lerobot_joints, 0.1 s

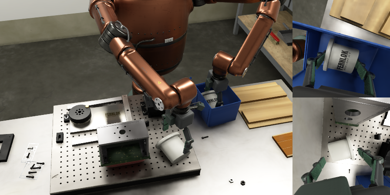R joints 99 21 -111 33 -53 82 -87, 701 -44 86, -6 -3 -100, -92 -38 7, 122. L joints 103 61 -126 107 -70 51 -34, 431 219 -8, -14 -1 -99, 98 12 -14, 100. Torso joints 470. Camera 1491 -318 1061, -73 15 -67, 21 98 -1
{"right_j1.pos": 99.2, "right_j2.pos": 20.8, "right_j3.pos": -110.5, "right_j4.pos": 33.2, "right_j5.pos": -53.3, "right_j6.pos": 81.7, "right_j7.pos": -86.5, "right_grip.pos": 88, "left_j1.pos": 103.2, "left_j2.pos": 60.6, "left_j3.pos": -125.7, "left_j4.pos": 107.0, "left_j5.pos": -69.6, "left_j6.pos": 50.9, "left_j7.pos": -34.3, "left_grip.pos": 72, "t1.pos": 469.8}

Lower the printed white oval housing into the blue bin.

{"right_j1.pos": 98.8, "right_j2.pos": 20.6, "right_j3.pos": -110.6, "right_j4.pos": 33.0, "right_j5.pos": -53.4, "right_j6.pos": 81.4, "right_j7.pos": -86.6, "right_grip.pos": 88, "left_j1.pos": 103.0, "left_j2.pos": 60.5, "left_j3.pos": -125.8, "left_j4.pos": 106.9, "left_j5.pos": -69.8, "left_j6.pos": 50.7, "left_j7.pos": -34.3, "left_grip.pos": 62, "t1.pos": 469.6}
